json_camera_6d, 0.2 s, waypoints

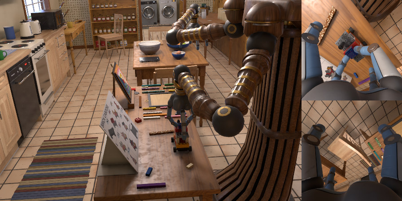R 351 -452 2355, 4 92 39, -99 10 -11, 195, tips 0 -110 179, 109 0 179, 0 109 179, -109 0 179. L 156 119 1488, 5 87 49, 100 -6 1, 26, tips 0 22 178, 116 0 177, 0 -23 178, -115 0 177. Base. Camera 1598, -4 -92 -39
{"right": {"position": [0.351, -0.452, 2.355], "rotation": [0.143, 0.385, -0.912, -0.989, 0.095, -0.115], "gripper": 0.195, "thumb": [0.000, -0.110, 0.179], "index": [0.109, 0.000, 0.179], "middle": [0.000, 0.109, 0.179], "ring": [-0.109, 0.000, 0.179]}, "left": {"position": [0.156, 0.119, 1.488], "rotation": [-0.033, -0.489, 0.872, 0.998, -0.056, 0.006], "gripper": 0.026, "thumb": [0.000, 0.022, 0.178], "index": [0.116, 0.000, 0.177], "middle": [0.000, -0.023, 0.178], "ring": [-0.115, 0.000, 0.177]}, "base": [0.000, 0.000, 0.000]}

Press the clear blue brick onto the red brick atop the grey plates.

{"right": {"position": [0.351, -0.452, 2.355], "rotation": [0.143, 0.385, -0.912, -0.989, 0.096, -0.115], "gripper": 0.195, "thumb": [0.000, -0.110, 0.179], "index": [0.109, 0.000, 0.179], "middle": [0.000, 0.109, 0.179], "ring": [-0.109, 0.000, 0.179]}, "left": {"position": [0.156, 0.120, 1.489], "rotation": [-0.032, -0.489, 0.872, 0.998, -0.056, 0.005], "gripper": 0.028, "thumb": [0.000, 0.024, 0.178], "index": [0.116, 0.000, 0.177], "middle": [0.000, -0.025, 0.178], "ring": [-0.115, 0.000, 0.177]}, "base": [0.000, 0.000, 0.000]}
